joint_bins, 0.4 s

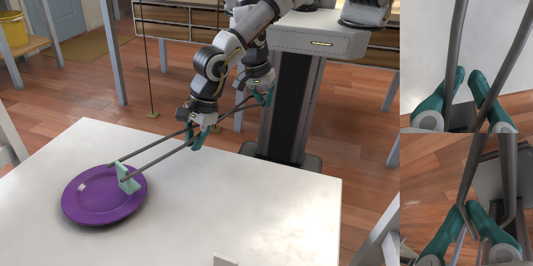R joints -3 35 17 131 33 15 -9, 333 -23 799, -5 30 -95, -11 -95 -30, 0. L joints -28 72 9 53 -14 39 17, 569 -140 785, 24 -14 -96, -38 -92 3, 5. Torso joints 619. Camera 1098 109 1227, -75 -33 -58, -39 92 -1

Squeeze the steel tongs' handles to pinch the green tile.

171 158 159 114 145 111 105 0 124 168 140 60 128 155 96 25 128
